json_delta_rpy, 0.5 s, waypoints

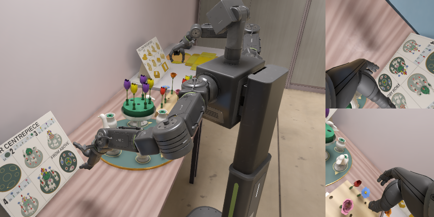R 540 -283 306, -1 -1 -100, 90 44 -1, 50, tips 12 8 105, 20 71 105, 5 70 106, -8 34 56, -18 33 50. L 359 542 166, 96 17 -22, 21 3 98, 81, tips 13 12 103, 17 -91 104, 4 -92 105, -11 -92 102, -23 -90 84. Base. Camera -456 1015 864, 57 -67 -48, -75 -66 3

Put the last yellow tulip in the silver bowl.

{"right": {"position": {"x": 52.5, "y": -179.1, "z": -114.1}, "rotation": {"roll": -0.1, "pitch": -0.5, "yaw": -15.8}, "thumb": {"thumb_x": 0.1, "thumb_y": 0.1, "thumb_z": 0.0}, "index": {"index_x": 0.0, "index_y": 0.2, "index_z": 0.0}, "middle": {"middle_x": 0.0, "middle_y": 0.2, "middle_z": 0.0}, "ring": {"ring_x": 0.0, "ring_y": 0.1, "ring_z": 0.0}, "little": {"little_x": 0.6, "little_y": 0.0, "little_z": -0.6}}, "left": {"position": {"x": 0.1, "y": -0.1, "z": 0.1}, "thumb": {"thumb_x": 0.1, "thumb_y": 0.1, "thumb_z": 0.1}, "index": {"index_x": 0.0, "index_y": 0.0, "index_z": 0.2}, "middle": {"middle_x": 0.1, "middle_y": 0.7, "middle_z": -0.1}, "ring": {"ring_x": 0.0, "ring_y": -0.2, "ring_z": 0.0}, "little": {"little_x": -0.1, "little_y": 0.1, "little_z": 0.1}}, "base": {"forward": 0.1, "left": 0.0, "turn_left": 0.0}}
